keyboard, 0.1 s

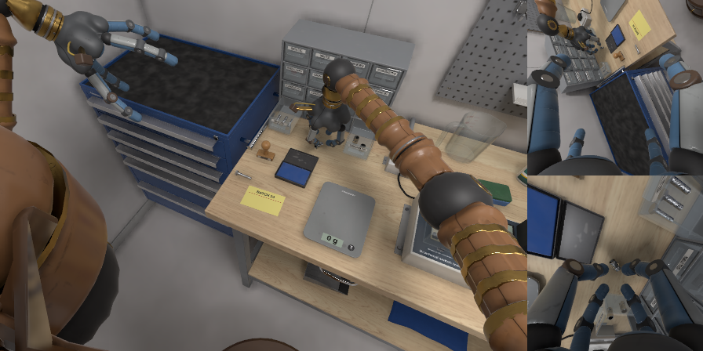R 205 719 714, 3 98 19, 76 -15 64, 40, tips 0 -30 179, 30 0 178, 0 29 179, -30 0 179. L -288 411 616, 63 73 25, -10 40 -91, 195, tips 0 110 179, 110 0 179, 0 -110 179, -110 0 179. Camera 1667, 0 80 60, 100 0 0

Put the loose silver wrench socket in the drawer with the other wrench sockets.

R> f5 w3 k1 e2 j1
